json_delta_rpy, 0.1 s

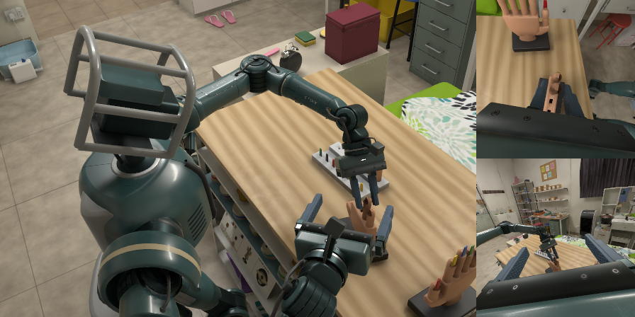R 412 -196 1241, 50 86 -7, 86 -49 13, 110. L 526 67 960, 8 -60 -80, -99 -12 -1, 30. Base. Camera 242 -760 1878, -1 75 -66, 99 -7 -10

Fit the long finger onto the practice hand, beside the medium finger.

{"left": {"position": {"x": 5.3, "y": 11.7, "z": 7.3}, "rotation": {"roll": -0.1, "pitch": 0.0, "yaw": 1.0}, "grip": 0.33}}
